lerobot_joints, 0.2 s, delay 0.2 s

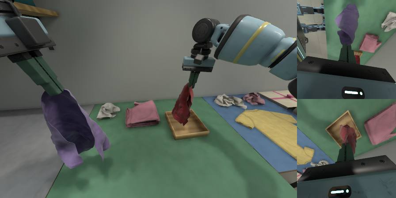R joints 143 30 -94 64 104 -104 52, 619 -251 294, 0 0 -100, 30 95 0, 2. L joints 147 41 -72 99 122 -109 -19, 433 175 400, 0 -19 -98, 100 1 0, 2. Torso joints 344. Base. Head -6 34. Camera 223 -9 502, 82 -8 -57, -10 -99 0
{"right_j1.pos": 142.7, "right_j2.pos": 30.5, "right_j3.pos": -94.5, "right_j4.pos": 64.3, "right_j5.pos": 103.5, "right_j6.pos": -103.5, "right_j7.pos": 52.4, "right_grip.pos": 2, "left_j1.pos": 147.1, "left_j2.pos": 41.0, "left_j3.pos": -71.7, "left_j4.pos": 99.3, "left_j5.pos": 122.2, "left_j6.pos": -108.9, "left_j7.pos": -18.8, "left_grip.pos": 2, "t1.pos": 343.5, "forward.pos": 0.0, "left.pos": 0.0, "turn_left.pos": 0.0, "pan.pos": -5.8, "tilt.pos": 34.5}

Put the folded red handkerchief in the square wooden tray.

{"right_j1.pos": 142.4, "right_j2.pos": 28.0, "right_j3.pos": -93.8, "right_j4.pos": 64.6, "right_j5.pos": 104.1, "right_j6.pos": -103.2, "right_j7.pos": 63.1, "right_grip.pos": 1, "left_j1.pos": 147.1, "left_j2.pos": 41.0, "left_j3.pos": -71.7, "left_j4.pos": 99.3, "left_j5.pos": 122.2, "left_j6.pos": -108.9, "left_j7.pos": -18.9, "left_grip.pos": 1, "t1.pos": 343.4, "forward.pos": 0.0, "left.pos": 0.0, "turn_left.pos": 0.0, "pan.pos": -5.8, "tilt.pos": 34.4}
